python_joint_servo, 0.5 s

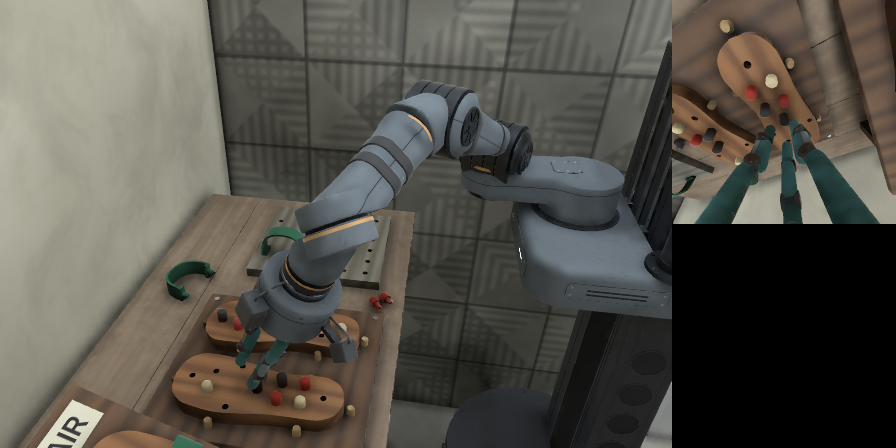R joints -1 -64 54 55 -49 80 36, 547 412 67, 41 -10 -91, -21 96 -20, 28. Torso joints 694. Camera 340 926 648, 15 -83 -54, -98 -17 0
arm.servo_j([-0.015, -1.112, 0.942, 0.962, -0.862, 1.396, 0.636])
arm.gripper.move(0.028)
torso.move(0.694)

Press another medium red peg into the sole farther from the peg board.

arm.servo_j([0.304, -1.367, 0.746, 1.221, -0.657, 1.370, 0.513])
arm.gripper.move(0.046)
